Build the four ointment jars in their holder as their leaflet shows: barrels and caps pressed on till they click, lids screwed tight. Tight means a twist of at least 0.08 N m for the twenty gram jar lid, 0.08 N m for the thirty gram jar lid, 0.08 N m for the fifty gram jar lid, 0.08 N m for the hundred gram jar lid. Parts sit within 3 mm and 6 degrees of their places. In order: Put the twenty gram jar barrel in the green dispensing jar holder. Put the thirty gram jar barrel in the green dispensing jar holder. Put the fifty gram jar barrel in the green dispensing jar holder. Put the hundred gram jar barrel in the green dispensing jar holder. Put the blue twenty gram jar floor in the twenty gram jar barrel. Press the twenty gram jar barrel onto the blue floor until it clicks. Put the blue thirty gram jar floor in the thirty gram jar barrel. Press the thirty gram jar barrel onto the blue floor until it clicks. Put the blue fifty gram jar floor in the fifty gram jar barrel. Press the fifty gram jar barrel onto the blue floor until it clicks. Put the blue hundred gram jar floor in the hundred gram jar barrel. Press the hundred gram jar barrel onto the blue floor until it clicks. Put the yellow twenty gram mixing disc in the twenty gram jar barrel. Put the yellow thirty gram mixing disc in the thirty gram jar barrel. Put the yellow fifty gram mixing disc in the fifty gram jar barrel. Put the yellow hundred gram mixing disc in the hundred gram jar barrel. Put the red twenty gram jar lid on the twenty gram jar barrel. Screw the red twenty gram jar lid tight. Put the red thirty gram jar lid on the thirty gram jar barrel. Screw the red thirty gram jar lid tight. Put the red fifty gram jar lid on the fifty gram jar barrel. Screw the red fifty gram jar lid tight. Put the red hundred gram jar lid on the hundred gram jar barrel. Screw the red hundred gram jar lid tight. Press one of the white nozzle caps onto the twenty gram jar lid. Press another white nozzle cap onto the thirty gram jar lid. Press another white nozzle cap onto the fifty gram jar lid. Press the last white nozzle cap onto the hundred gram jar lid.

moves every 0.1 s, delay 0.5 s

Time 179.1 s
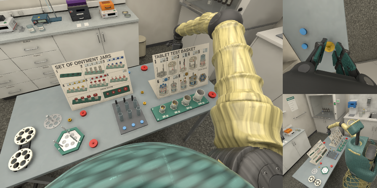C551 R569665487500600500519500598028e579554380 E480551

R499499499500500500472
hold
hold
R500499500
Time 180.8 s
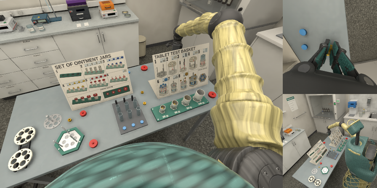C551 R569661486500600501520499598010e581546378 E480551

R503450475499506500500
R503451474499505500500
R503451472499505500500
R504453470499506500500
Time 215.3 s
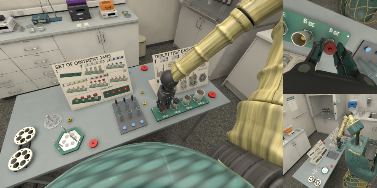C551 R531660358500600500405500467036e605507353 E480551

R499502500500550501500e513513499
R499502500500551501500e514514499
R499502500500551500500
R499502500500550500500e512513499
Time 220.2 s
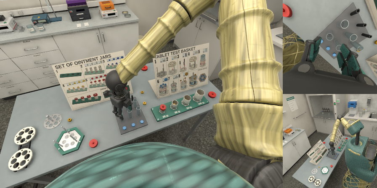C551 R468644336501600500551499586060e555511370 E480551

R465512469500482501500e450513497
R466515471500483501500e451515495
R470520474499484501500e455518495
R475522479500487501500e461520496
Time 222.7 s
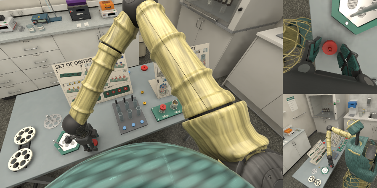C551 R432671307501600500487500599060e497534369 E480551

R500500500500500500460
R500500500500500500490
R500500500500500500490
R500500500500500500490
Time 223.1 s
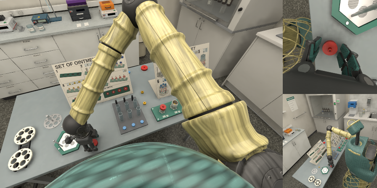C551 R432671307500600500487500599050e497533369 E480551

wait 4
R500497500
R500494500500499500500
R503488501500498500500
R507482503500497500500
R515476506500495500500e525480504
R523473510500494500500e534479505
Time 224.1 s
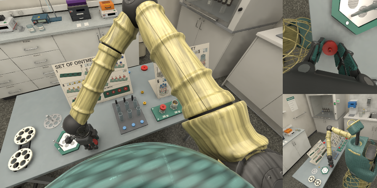C551 R432671307500600500487500599041e498533368 E480551

R532473514499492500500e544477506
R538475517499489499500e549477505
R542479520500488499500e553479504
R544482521500488499500e557482503
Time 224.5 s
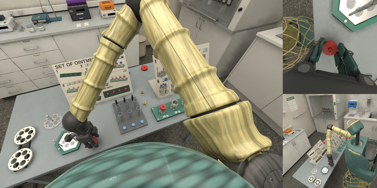C551 R436663308500600500482500598041e504527369 E480551

R545485523500488499500e560486502
R547489524500487499500e561489500
R547492525500487500500e562491497
R546494525500487499500e563493495
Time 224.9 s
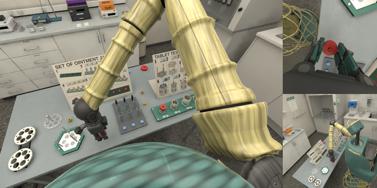C551 R454651317500600500465500594041e525517371 E480551

R546495526501486499500e562496491
R546495527501486499500e563497488
R546495527500486499500e564499485
R546495527500486499500e563501481
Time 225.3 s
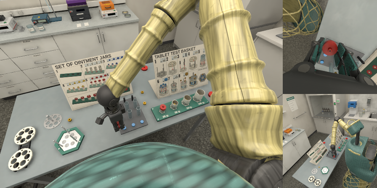C551 R475647327499600499448500585041e553512371 E480551

R547496526501486499500e563503477
R547496524501486499500e562507475
R548496522500487499500e562508471
R549497520500487499500e560510468
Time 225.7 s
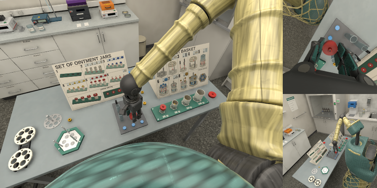C551 R492645337499600499433500574041e582511365 E480551

R550499518501488499500e559515465
R550500516501488499500e557519463
R548504514500489498500e550523465
R544508513500490498500e543526468
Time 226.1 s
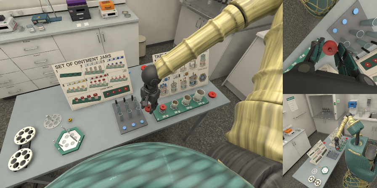C551 R516642349499600499417499556041e611514353 E480551

R536512512501492498500
R528513509501494499500
R518513506500495499500
R511512503500497499500
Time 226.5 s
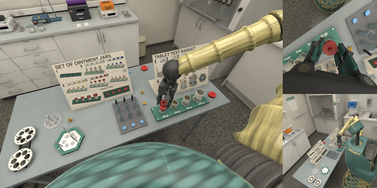C551 R537643356499600499409499541041e637523337 E480551

R505509502
R502505501
R501503500
R499502500
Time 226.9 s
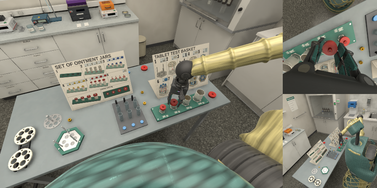C551 R548649359499600500405499532041e649533327 E480551

Re500502501
R499500500
hold
R500500500
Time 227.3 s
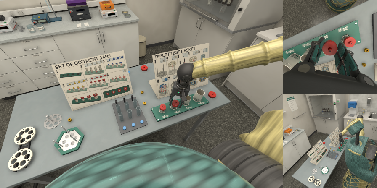C551 R550651359500600500405500532041e649534328 E480551

hold
hold
hold
R500501501501499499500
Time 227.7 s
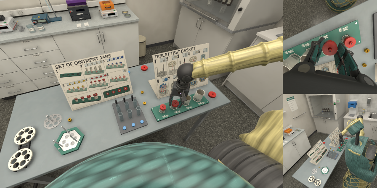C551 R549652359500600500405500532041e649534328 E480551

R501502503502499499500
R501503505504500499500
R502503507505500499500
R502503507505500498500
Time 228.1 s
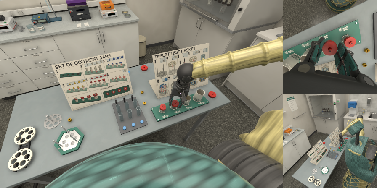C551 R549652359500600500405500532041e649534328 E480551

R502503507505500498500
R501503506504500499500
R501503504
R501503502501500500500
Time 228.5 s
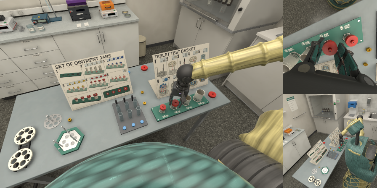C551 R550653362501600505405500531041e648534329 E480551

R500504501
R500503502
R501501503
R501501502497500500500
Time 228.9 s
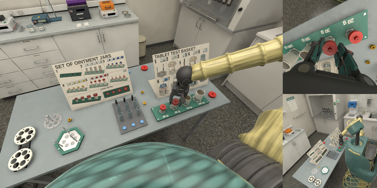C551 R551655364503599510405500531041e647533330 E480551

R500501501494500501500e501503501
R500502501493500502500
R500502501494500502500
R499501500
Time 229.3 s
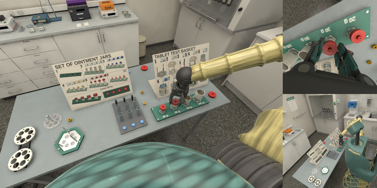C551 R552656365503599510405500531041e647534330 E480551

R499500500
R499499500500500500500
R500499500
hold
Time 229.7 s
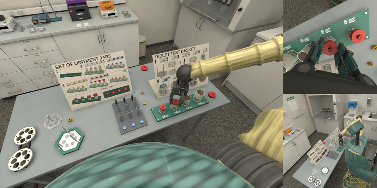C551 R552657366500600500405500531041e647535331 E480551

R500501500
R500502500500504500500
R500503500500521500500
R500503499500540500500e503506499
R500503499500548500500
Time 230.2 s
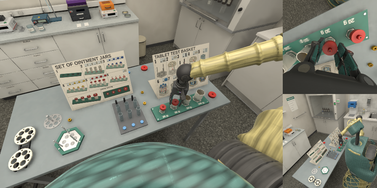C551 R552657366500600500405500531041e647535331 E480551

R500503499500550500500e503509499
R499503500500550500500
R499504500500550500500e504510499
R499504500501551500500e504511499
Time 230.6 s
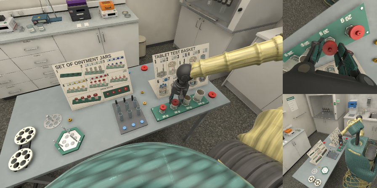C551 R552657366500600500419500559041e647536331 E480551

R499503500501551501500e505510497
R500503500500550501500e504509497
R500503500500550500500e504509498
R499503500501550500500
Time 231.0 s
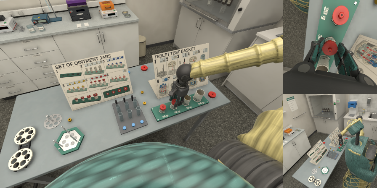C551 R552657366501600499482501598041e648538331 E480551

R499503501501550500500e503508499
R499503501500550500500
R499503501500551500500
R500503501501551500500e505508497
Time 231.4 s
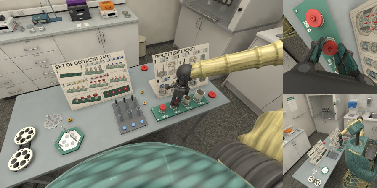C551 R552658365500600500562500578041e650542330 E480551

R500503501501550500500
R500503501501550501500
R500503501501550500500e502507499
R500503501500550500500
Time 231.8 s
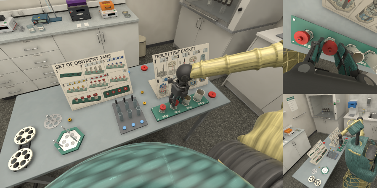C551 R551658365501600499597500523041e651543329 E480551

R500503501500551500500
R500503501501551500500e503507498
R500503501501547500500
R500503501501529500500
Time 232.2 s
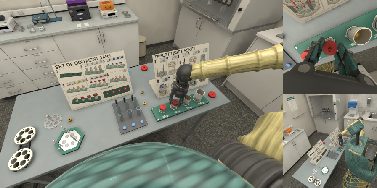C551 R552658365500600500581500442041e653547328 E480551

hold
hold
hold
R500503501500501500514
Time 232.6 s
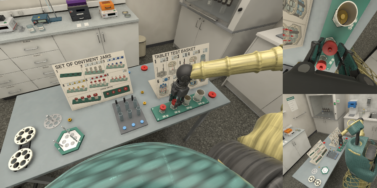C551 R552658365500600500529500404041e653549328 E480551

hold
R500503501501500500500
hold
R500499498500489500500
R499499499500468500500e500501500
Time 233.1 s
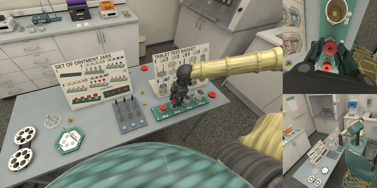C551 R551658366500600500521500402041e653548328 E480551

R499499500500454500500
R500500500500451500500
R500500500500451500500
R499499499500450500500e499496501
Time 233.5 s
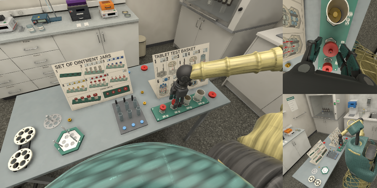C551 R552659366500600500523500403056e653548328 E480551

R499499499500450500500
R500500500500450500500
R500500500500450500500e498495501
R499499500500451500500
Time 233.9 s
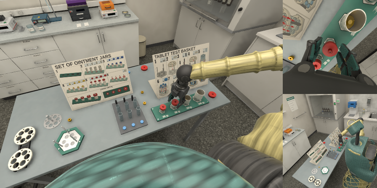C551 R552658366500600500579500438056e652546328 E480551

R500499499500451500500e498495501
R500499499500450500500
R499500499500450500500e499495501
R499499500500451500500
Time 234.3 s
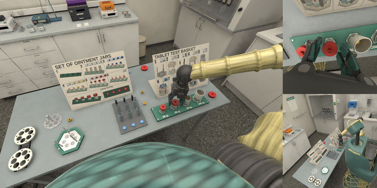C551 R552659366500600500599500511056e651545329 E480551

R500499500500451500500e496494502
R500499500500450500500
R499500500500450500500e497494502
R499499500500450500500
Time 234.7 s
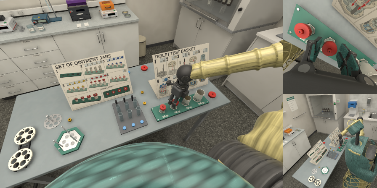C551 R552658365500600500557500582056e650542329 E480551

R500499500500450500500e496494502
R500499500500451500500
R500500499500451500500e498495501
R499499500500450500500
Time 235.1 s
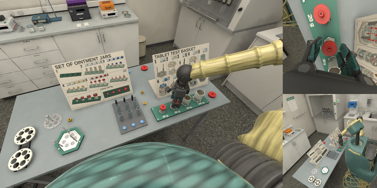C551 R552658366500600500484500599056e649539330 E480551

R499499500500450500500e498494501
R499499500500450500500
R500500499500450500500e497494501
R500500500500451500500
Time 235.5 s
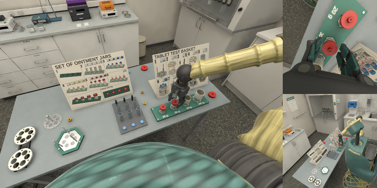C551 R552658366500600500427500568056e647536331 E480551

R499500500500451501500e497494501
R499499500500450501500e498495500
R500499499500461500500
R500499499500482500500
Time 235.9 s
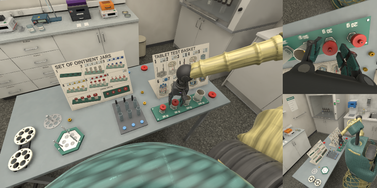C551 R552658366501600500400501498056e645533332 E480551

Re501501499
R499500500
R499500500500500500460
R499500500500500500460
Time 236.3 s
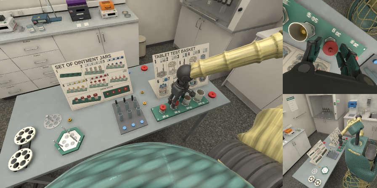C551 R552658366500600500431500427056e643530333 E480551

R499500499500501500460
R500500500500501499460
R500500500500500499490
R500500500500500500490
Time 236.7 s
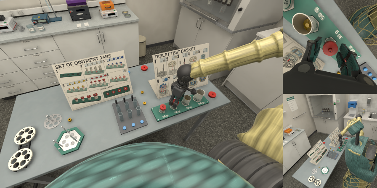C551 R552658366500600500434500425056e643530333 E480551

R500500500500500500490
hold
hold
hold
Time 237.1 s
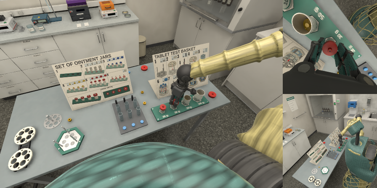C551 R551658366500600500434500425042e643529333 E480551

hold
hold
R500500500500503500500
R500500500500521500500e503505499
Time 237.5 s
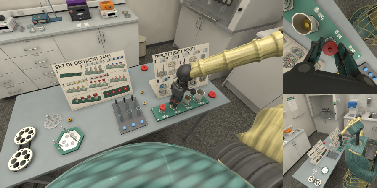C551 R552658366500600500434500425042e643529333 E480551

R500501500500540499500e505508499
R500501500500548500500
R500502500501550500500e505508498
R500502500500550499500e505509499
R500502500500550500500
R500502500500550500500e503508499
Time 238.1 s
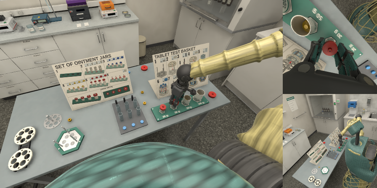C551 R552658366500600500419500442042e644532333 E480551

R500503500500550500500e504509499
R499503500500550500500e504509499
R499503500501550500500
R499502500501549500500e504508498
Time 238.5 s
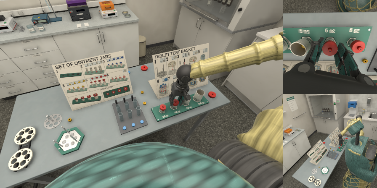C551 R552658366500600500403500523042e646534332 E480551

R499502500500549500500e504510498
R499502501500550500500
R499502501501550500500e503508499
R499502501501550500500
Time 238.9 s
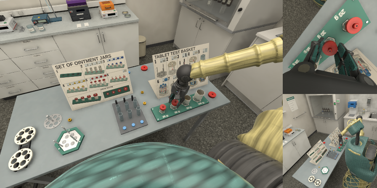C551 R552658366500600500446500584042e648537331 E480551

R500502501501550500500e505509497
R500502501501550500500
R499502501501550500500e504507498
R499502501500550499500
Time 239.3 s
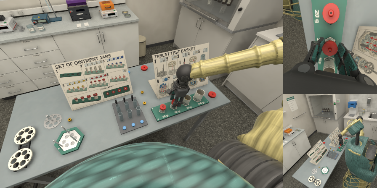C551 R552658365500600499509501600042e649540330 E480551

R500502501500550499500e502506500
R500502501501550500500
R500502501501550500500
R500502501500550499500e501505501
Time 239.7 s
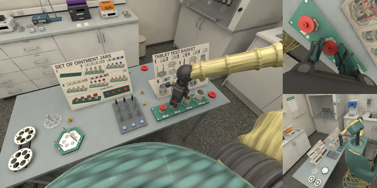C551 R552658365500600499576501565042e651544329 E480551

R500502501500550499500
R500502501500550500500
R500502501500550500500
R500502501500550499500e502505500
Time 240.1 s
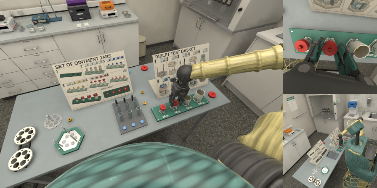C551 R551659365499600500599501485042e652546328 E480551

R500502501500546499500
R500502501500528500500
R500502501500510500500
hold
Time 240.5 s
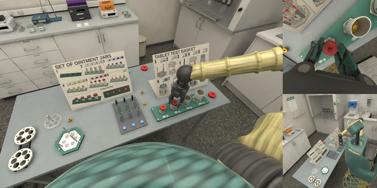C551 R551659366499600500561500421042e653548328 E480551

hold
R500502500500499500514
hold
hold
